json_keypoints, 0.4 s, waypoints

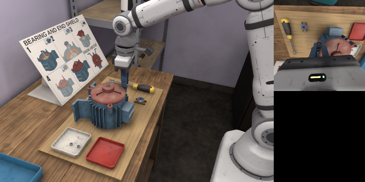R 566 18 155, -1 0 -100, -26 96 1, 14. Camera 227 622 602, 35 -74 -57, -89 -46 5
{"arm": {"points": [567.1, 18.0, 275.0, 570.3, 2.0, 154.9, 561.3, 34.9, 155.1]}}

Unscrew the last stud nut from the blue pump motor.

{"arm": {"points": [567.3, 17.9, 275.7, 568.0, 8.3, 155.7, 563.9, 28.0, 155.8]}}
